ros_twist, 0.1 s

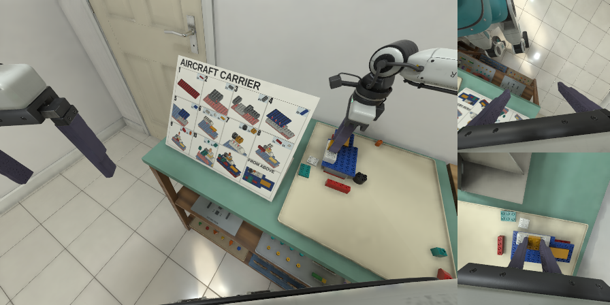R 499 -376 75, 0 0 -100, 83 -55 0, 30. L 340 250 244, 0 0 -100, 0 100 0, 128. Base. Camera 146 -7 496, 64 -6 -77, -9 -100 0

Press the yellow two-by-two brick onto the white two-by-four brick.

right_twist: {linear: {x: 0.000, y: 0.000, z: 0.000}, angular: {x: 0.00, y: 0.00, z: 0.00}}
right_gripper: {position: 0.044}
left_twist: {linear: {x: 0.000, y: 0.000, z: 0.000}, angular: {x: 0.00, y: 0.00, z: 0.00}}
left_gripper: {position: 0.128}
cmd_vel: {linear: {x: 0.000, y: 0.000}, angular: {z: 0.00}}
